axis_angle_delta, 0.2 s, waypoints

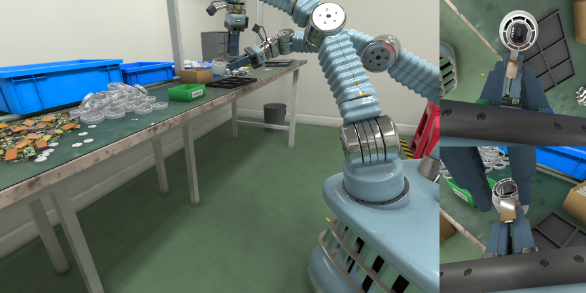R 537 412 839, 11 94 -32, 98 -4 21, 11. L 525 411 892, 22 5 -98, 98 -5 21, 27. Camera -392 696 931, 89 -21 -40, -25 -97 -5

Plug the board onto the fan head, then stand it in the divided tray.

right position: 0.1 -0.1 0.0; rotation: -0.10 0.75 -0.66 0.4; gripper: 0.0
left position: -1.3 1.9 2.1; rotation: -0.85 -0.14 -0.50 0.1
